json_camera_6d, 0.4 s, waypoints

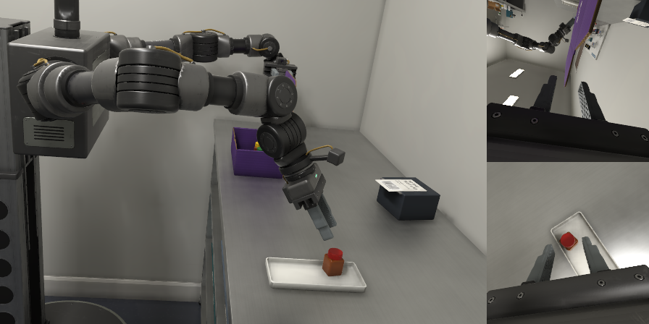R 168 130 967, 46 88 16, -28 31 -91, 46. L 132 -281 1597, 6 36 -93, 99 10 10, 36. Base. Camera 543, 11 -93 -35
{"right": {"position": [0.168, 0.130, 0.967], "rotation": [0.844, -0.370, -0.388, -0.282, 0.308, -0.909], "gripper": 0.046}, "left": {"position": [0.132, -0.281, 1.597], "rotation": [-0.127, 0.928, 0.350, 0.990, 0.097, 0.104], "gripper": 0.036}, "base": [0.000, 0.000, 0.000]}

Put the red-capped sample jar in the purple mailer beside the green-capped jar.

{"right": {"position": [0.186, 0.175, 0.977], "rotation": [0.843, -0.373, -0.387, -0.282, 0.306, -0.909], "gripper": 0.046}, "left": {"position": [0.132, -0.281, 1.598], "rotation": [-0.127, 0.928, 0.349, 0.990, 0.097, 0.104], "gripper": 0.036}, "base": [0.000, 0.000, 0.000]}
